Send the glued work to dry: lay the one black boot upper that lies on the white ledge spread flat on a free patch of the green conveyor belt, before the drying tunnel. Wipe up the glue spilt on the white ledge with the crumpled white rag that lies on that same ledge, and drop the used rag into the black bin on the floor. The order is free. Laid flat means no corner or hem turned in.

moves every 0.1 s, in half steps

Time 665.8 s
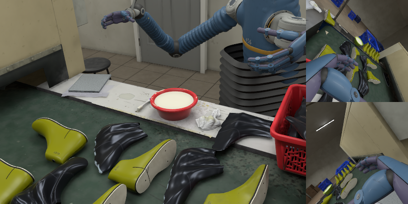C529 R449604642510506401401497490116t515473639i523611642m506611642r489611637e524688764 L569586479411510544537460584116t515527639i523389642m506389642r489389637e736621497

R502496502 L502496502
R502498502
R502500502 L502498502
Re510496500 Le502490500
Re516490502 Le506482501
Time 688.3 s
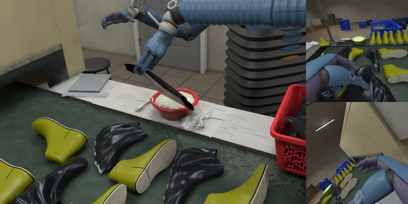C529 R449604642510506401401497490116t515473639i523611642m506611642r489611637e547662769 L478610504443581510511496599003t519471645i522447640m506459642r491464558e616556461

L409494550500538502500t497484498
L409494552500536502500e431488524
L409498552500536502500e429486527
L408500554500536500500i500504499
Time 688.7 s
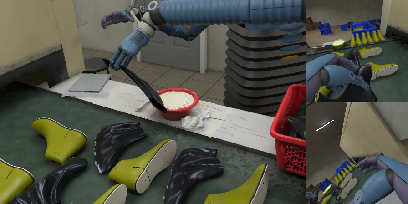C529 R449604642510506401401497490116t515473639i523611642m506611642r489611637e547661769 L458610515447581525538496593003t519470645i522446640m506458642r491464558e602553465

L410506555502536500500
L410506557502536502500t497483499
L412512557500534502500
L414514559500534502500
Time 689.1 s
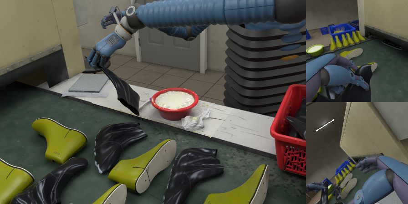C529 R449604642510506401401497490116t515473639i523611642m506611642r489611637e547661769 L437612529457581539563496577003t519470645i523447640m506458642r491464558e586554473

L413518561500532500500e415508551
L415522562502532500500e412510557
L419526564502532502500e414518559
L421530563500530502500
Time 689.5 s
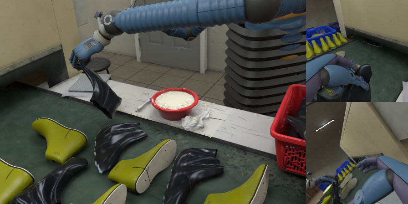C529 R449604642510506401401497490116t515473639i523611642m506611642r489611637e547661769 L421617541467581548578495562002t519470645i523447640m506458643r491464558e569556483

L423532565500528502500
L425536565500528502500
L429538564500526500500
L434536560500524500500
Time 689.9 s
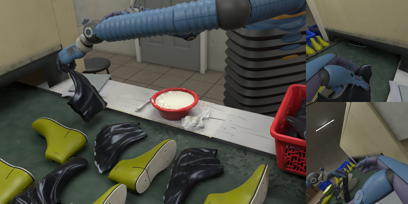C529 R449604642510506401401497490116t515473639i523611642m506611642r489611637e547661769 L403626556479581555591495542002t519470645i523447640m506458643r491464558e552564497

L448528548500520502500
L464520533500514502500
L483506516
hold
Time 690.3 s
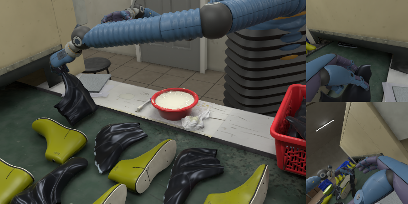C529 R449604642510505401401497490116t515473639i523611642m506611642r489611637e547661769 L395632564485581557595495532002t519470645i523447640m506458643r491464558e544572507

hold
hold
hold
hold
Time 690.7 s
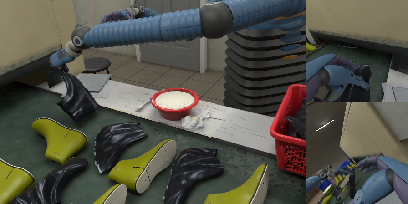C529 R449604642510505401401497490116t515473639i523611642m506611642r489611637e547661769 L395631564484581556595496532002t519470645i523447640m506458643r491464558e544572507

hold
L503496496
L503496494
hold
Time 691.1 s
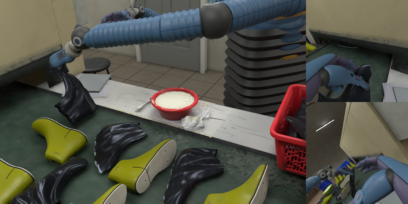C529 R449604642510505401401497490116t515473639i523611642m506611642r489611637e547661769 L394632564484581556595496532002t519470645i523447640m506458643r491464558e544572507

hold
hold
hold
hold
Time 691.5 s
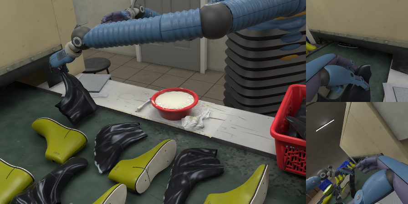C529 R449604642510505401401497490116t515473639i523611642m506611642r489611637e547661769 L394632563484581557595496532002t519470645i523447640m506458643r491464558e544572507

hold
hold
hold
hold
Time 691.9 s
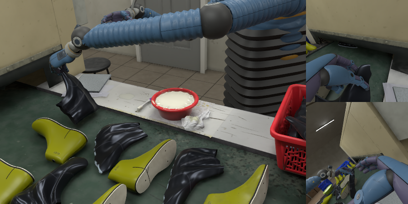C529 R449604642510505401401497490116t515473639i523611642m506611642r489611637e547661769 L394632563484581557595496532002t519470645i523447640m506458643r491464558e544572507

hold
hold
hold
hold
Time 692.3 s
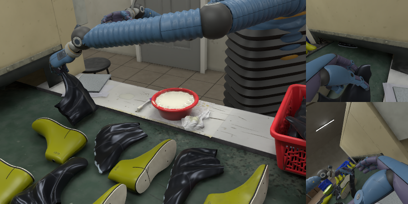C529 R449604642510505401401497490116t515473639i523611642m506611642r489611637e547661769 L394632563484581557595496532002t519470645i523447640m506458643r491464558e544572507

hold
hold
hold
hold
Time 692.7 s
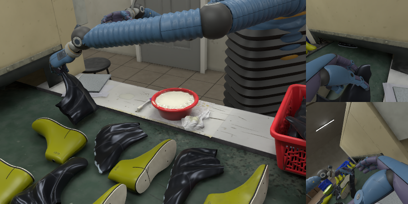C529 R449604642510505401401497490116t515473639i523611642m506611642r489611637e547661769 L394632563484581557595496532002t519470645i523447640m506458643r491464558e544572507

hold
hold
hold
hold
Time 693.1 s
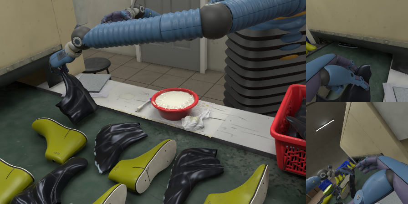C529 R449604642510505401401497490116t515473639i523611642m506611642r489611637e547661769 L394632563484581557595496532002t519470645i523447640m506458643r491464558e544572507

hold
hold
hold
hold
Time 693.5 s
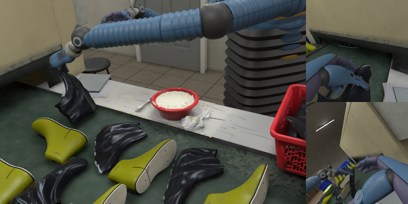C529 R449604642510505401401497490116t515473639i523611642m506611642r489611637e547661769 L394632563484581557595496532002t519470645i523447640m506458643r491464558e544572507

hold
hold
hold
hold
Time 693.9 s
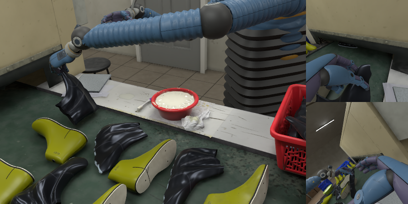C529 R449604642510505401401497490116t515473639i523611642m506611642r489611637e547661769 L394632563484581557595496532002t519470645i523447640m506458643r491464558e544572507

hold
hold
hold
hold
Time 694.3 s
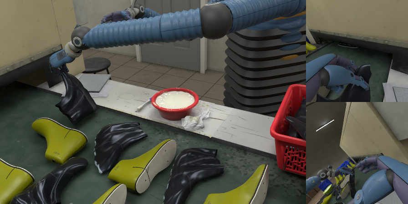C529 R449604642510505401401497490116t515473639i523611642m506611642r489611637e547661769 L394632563484581557595496532002t519470645i523447640m506458643r491464558e544572507

hold
hold
hold
hold
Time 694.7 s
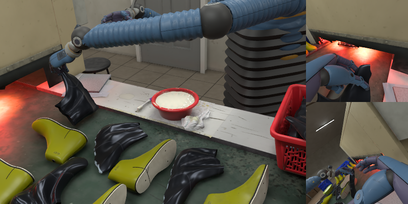C529 R449604642510505401401497490116t515473639i523611642m506611642r489611637e547661769 L394632563484581557595496532002t519470645i523447640m506458643r491464558e544572507

hold
hold
hold
hold
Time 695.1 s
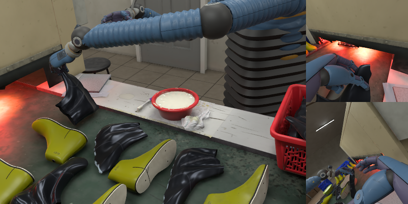C529 R449604642510505401401497490116t515473639i523611642m506611642r489611637e547661769 L394632563484581557595496532002t519470645i523447640m506458643r491464558e544572507

hold
hold
hold
hold
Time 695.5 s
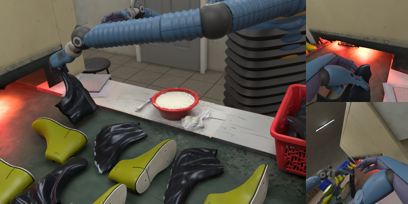C529 R449604642510505401401497490116t515473639i523611642m506611642r489611637e547661769 L394632563484581557595496532002t519470645i523447640m506458643r491464558e544572507

hold
hold
hold
hold
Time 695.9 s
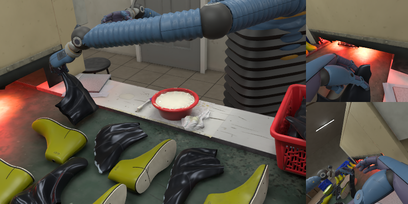C529 R449604642510505401401497490116t515473639i523611642m506611642r489611637e547661769 L394632563484581557595496532002t519470645i523447640m506458643r491464558e544572507

hold
hold
hold
hold
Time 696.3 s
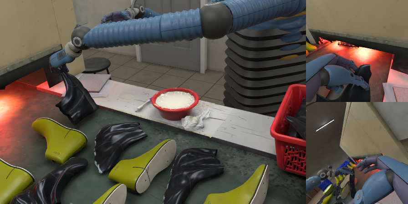C529 R449604642510505401401497490116t515473639i523611642m506611642r489611637e547661769 L394632563484581557595496532002t519470645i523447640m506458643r491464558e544572507

hold
hold
hold
hold
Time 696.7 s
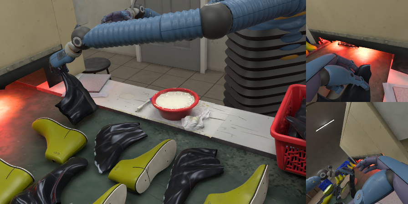C529 R449604642510505401401497490116t515473639i523611642m506611642r489611637e547661769 L394632563484581557595496532002t519470645i523447640m506458643r491464558e544572507

hold
hold
hold
hold
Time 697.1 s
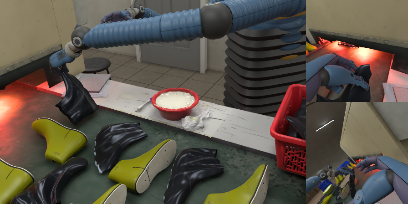C529 R449604642510505401401497490116t515473639i523611642m506611642r489611637e547661769 L394632563484581557595496532002t519470645i523447640m506458643r491464558e544572507

hold
hold
hold
hold
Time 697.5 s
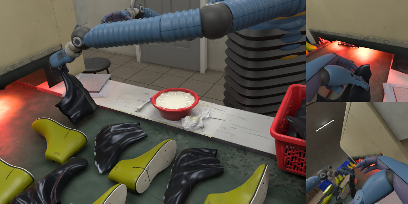C529 R449604642510505401401497490116t515473639i523611642m506611642r489611637e547661769 L394632563484581557595496532002t519470645i523447640m506458643r491464558e544572507

hold
hold
hold
hold
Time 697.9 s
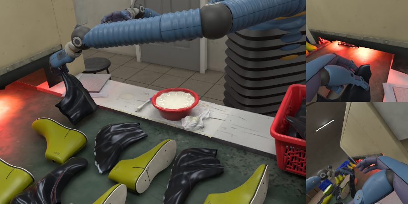C529 R449604642510505401401497490116t515473639i523611642m506611642r489611637e547661769 L394632563484581557595496532002t519470645i523447640m506458643r491464558e544572507

hold
hold
hold
hold
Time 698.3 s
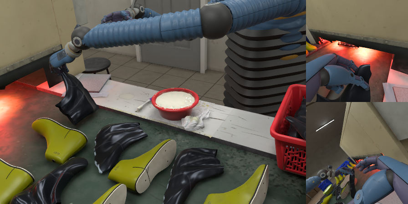C529 R449604642510505401401497490116t515473639i523611642m506611642r489611637e547661769 L394632563484581557595496532002t519470645i523447640m506458643r491464558e544572507

hold
L512512490
L519530481
L506546487
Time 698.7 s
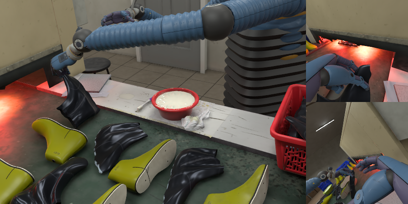C529 R449604642510505401401497490116t515473639i523611642m506611642r489611637e547661769 L396635562485581556595496532002t519470645i523447640m506458643r491464558e545574505

L483552503
L467556519
L461556528500500500500
R502496500 L463552527
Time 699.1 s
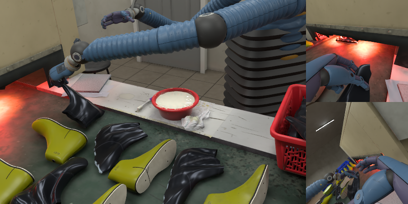C529 R449604642510505401401497490116t515473639i523611642m506611642r489611637e547661769 L390647564485581557595495532002t519470645i523446641m506458643r491464558e539583513

R504496501 L468550523
L475552516
L479554515
L484552512
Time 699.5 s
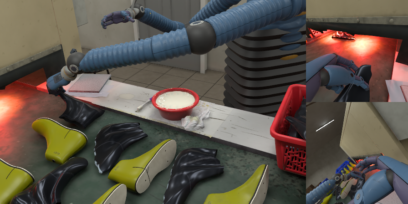C529 R449604642510505401401497490116t515473639i523611642m506611642r489611637e547661769 L384658568485581557595495531003t519470645i523446641m506458642r491464558e534592524

L488548510
L491542507
L493538507
L495536503
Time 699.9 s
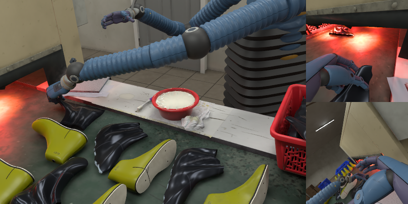C529 R449604642510505401401497490116t515473639i523611642m506611642r489611637e547661769 L381669570485581557595495531003t518470645i523446641m506458642r491464558e531599533

L497532506t498484499
L500518502t497495500i500496500m500497499r500501503
Lt497516500i501481501m501479501r500504508
Lt497531497i500476501m501465501r500503508
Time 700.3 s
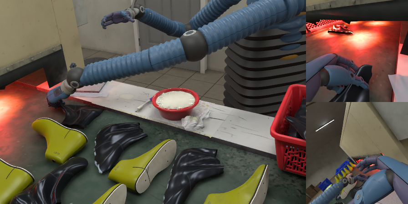C529 R449604642510505401401497490116t515473639i523611642m506611642r489611637e547661769 L380674571485581557595495532010t518471646i523440642m506452642r491466561e530603537

Lt497534496i500476500m500462499r500501507
Lt498527495i500480499m500476499r500501506
Lt499508498i500486499
Lt500499500i501495500
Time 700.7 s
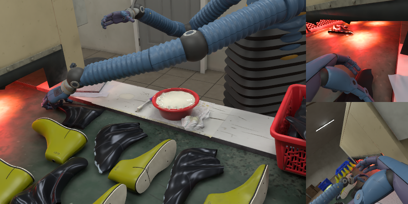C529 R449604642510505401401497490116t515473639i523611642m506611642r489611637e547661769 L380674571485581557595496532076t515506642i523413642m506416642r491468569e530603537

Li500503501
Li500505501
Li500504500
hold
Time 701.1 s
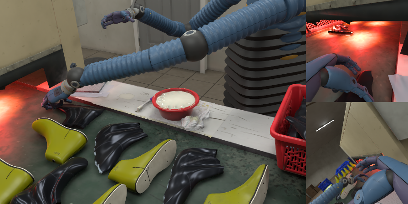C529 R449604642510505401401497490116t515473639i523611642m506611642r489611637e547661769 L380674571485581557595496532072t515502642i523414642m506415642r491469570e530603537

Lt500501500
hold
hold
hold
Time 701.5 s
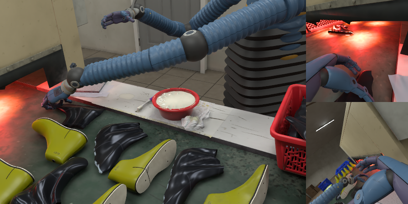C529 R449604642510505401401497490116t515473639i523611642m506611642r489611637e547661769 L380674571485581557595496532072t515502642i524415642m506415642r491469570e530603537

hold
L506494499
hold
hold
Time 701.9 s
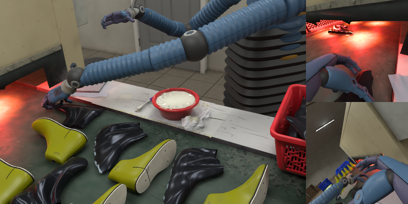C529 R449604642510505401401497490116t515473639i523611642m506611642r489611637e547661769 L380674571485581557595496532072t515502642i524415642m506415642r491469570e530603536

hold
L508480499
L511468498
L513460494
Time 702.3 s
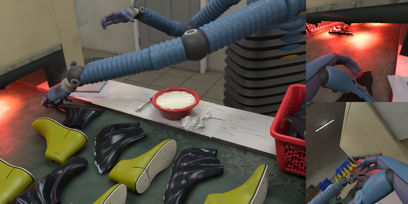C529 R449604642510505401401497490116t515473639i523611642m506611642r489611637e547661769 L380672571485581557595496532072t515502642i524415642m506415642r491469570e531601533

L513460492e503478482
L516454488e506474477
L520446487e511470469
L529428480
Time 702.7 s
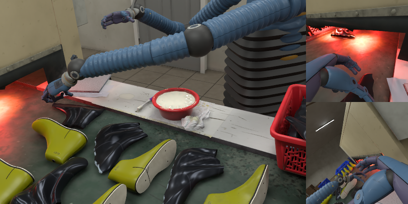C529 R449604642510505401401497490116t515473639i523611642m506611642r489611637e547661769 L383663569484581556595496532072t515502642i524415642m506415642r491469570e533593525

L537414473
L539408470
L539412472
L532430477
